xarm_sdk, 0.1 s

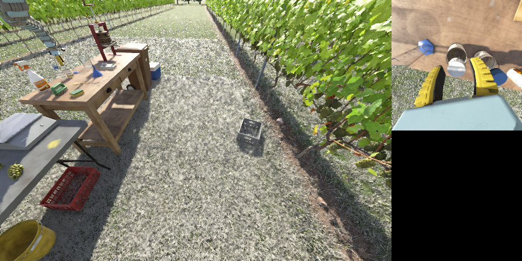R 542 -501 1024, -1 0 -100, -50 86 0, 57. Base. Camera -934 1004 1557, 0 -71 -70, -100 -2 2
arm.set_servo_cartesian([542.4, -501.1, 1023.8, 179.8, -0.2, -149.8])
arm.set_gripper_position(526)
base.move(0.0, 0.0, 0.0)

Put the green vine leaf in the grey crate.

arm.set_servo_cartesian([542.8, -501.8, 1023.9, 179.8, -0.2, -141.7])
arm.set_gripper_position(520)
base.move(-0.2, 0.0, 0.0)
